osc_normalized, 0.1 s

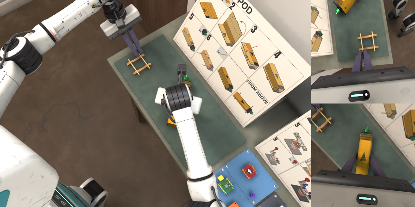R 550 20 31, 23 12 -96, 42 -91 -1, 54. L 615 268 26, 2 -39 -92, -95 27 -14, 7. Base. Camera 277 -145 940, 23 24 -94, 65 -76 -3

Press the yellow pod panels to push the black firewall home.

[0.000, 0.000, 0.000, 0.000, 0.000, 0.000, 0.11, 0.000, 0.000, 0.000, 0.000, 0.000, 0.000, 0.99, 0.000, 0.000, 0.000]
